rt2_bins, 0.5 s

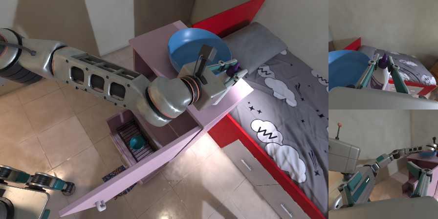R 378 -110 1425, -27 96 -7, 96 27 -2, 144. L 890 577 1282, 70 69 -17, 70 -71 0, 27. Camera 700 231 1612, 4 47 -88, 98 17 14

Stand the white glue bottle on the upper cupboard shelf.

0 128 128 128 128 128 128 0 58 71 121 128 128 124 213
